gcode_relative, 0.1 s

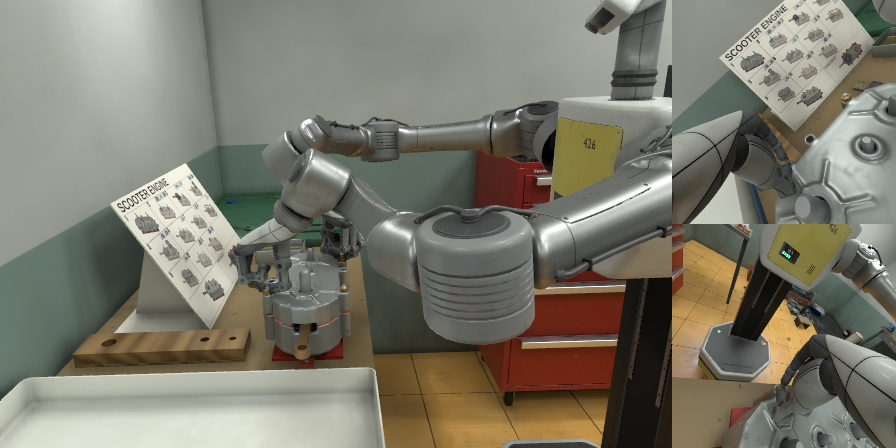R 556 -70 894, 0 -1 -100, -88 48 -1, 0, tips 18 38 122, 19 63 123, 7 47 80, -11 44 71. L 684 75 893, -1 0 -100, -96 28 1, 0, tips 18 -40 122, 19 -64 124, 7 -47 80, -11 -44 71. Base. Camera 546 822 1243, 2 -96 -30, -100 -1 -4

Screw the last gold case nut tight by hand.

T1 G91 G1 X0.0 Y-0.8 Z0.2 A0.0 B0.3 C-11.5 S0.5
T1 M100 (thumb) 0.9 1.7 -1.0
T1 M100 (index) 0.9 -0.5 -0.5
T2 G91 G1 X0.1 Y-0.3 Z-0.4 A-0.1 B0.2 C-11.8 S0.0
T2 M100 (middle) 0.0 0.1 -1.4
